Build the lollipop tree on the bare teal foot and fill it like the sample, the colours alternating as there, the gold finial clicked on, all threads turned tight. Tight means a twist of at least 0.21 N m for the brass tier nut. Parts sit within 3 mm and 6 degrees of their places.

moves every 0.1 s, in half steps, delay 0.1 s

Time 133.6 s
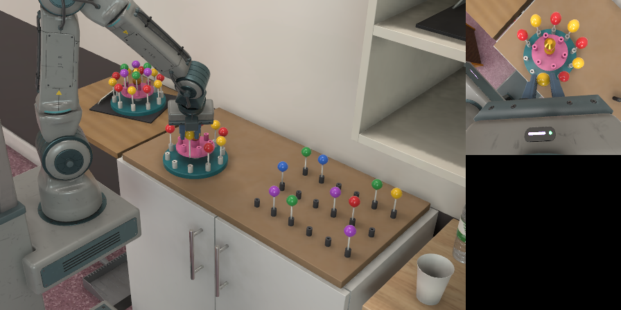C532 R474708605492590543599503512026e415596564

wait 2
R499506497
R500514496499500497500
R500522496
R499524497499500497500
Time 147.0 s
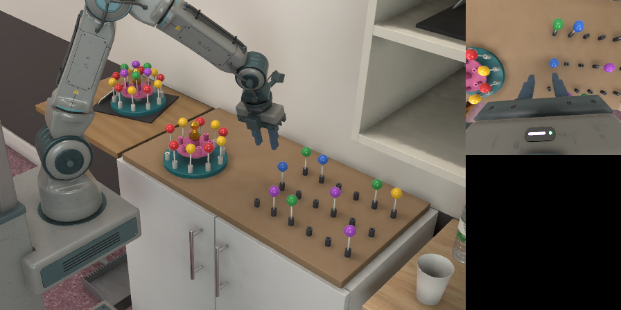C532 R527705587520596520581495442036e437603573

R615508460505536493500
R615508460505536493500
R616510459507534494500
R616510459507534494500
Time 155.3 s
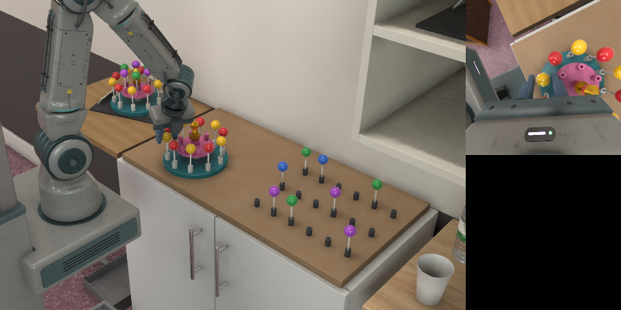C532 R457719620479591536589503545036e421598571

R500490500
R501470498
R504442495497508501500
R513416490493520501500
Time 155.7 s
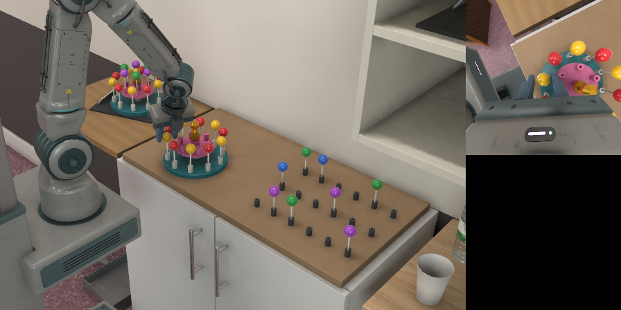C532 R457717620479591536589503545036e419597570

R530412476488530502500
R555430454487536501500
R577460437486538503500
R587490429486538503500
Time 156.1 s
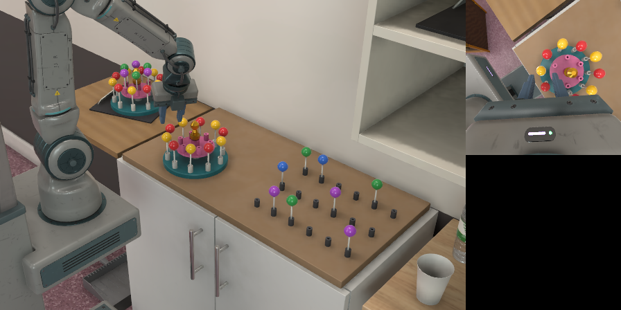C532 R462701615485593533596506528036e408596563

R590510428484538502500
R588518427485538500500
R589520425485540500500
R589520425485540500500
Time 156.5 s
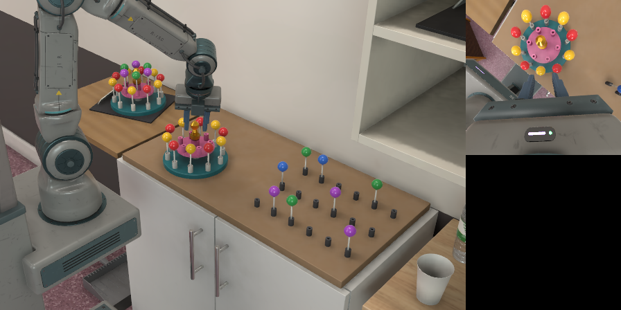C532 R480701601492596526600508501036e414596565

R589520425485538500500
R589518425485538500500
R587518424485538500500
R588518427485538500500
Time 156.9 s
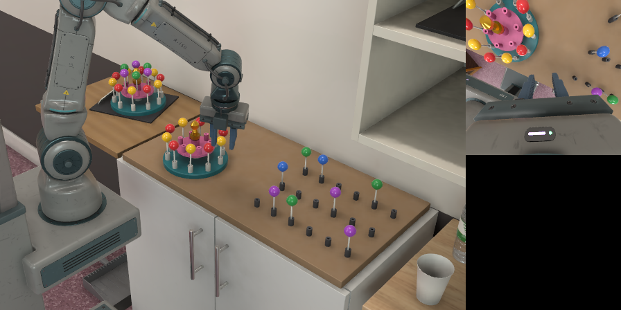C532 R498705586497598518596508473036e427599567

R586520426484538502500
R586522426487538501500
R581528428487538501500
R573536436487534501500
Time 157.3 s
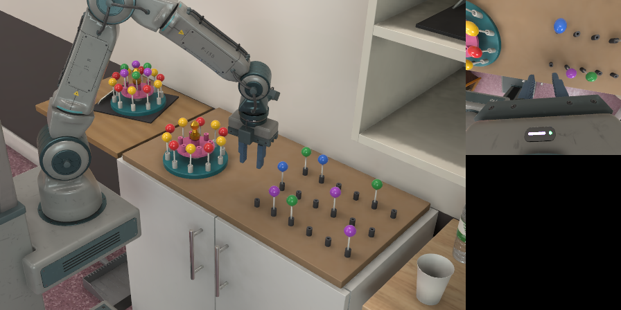C532 R515709571499600508585505448036e441604570

R556544452489528500500
R531550474492518499500
R510548491
R500540500
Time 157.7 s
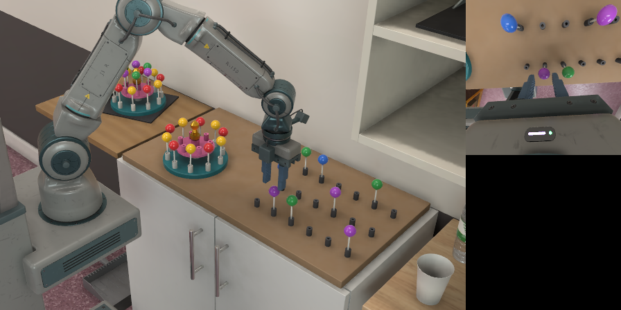C532 R527717561500600501573501432036e454611572

R499526502
hold
R497502501
hold
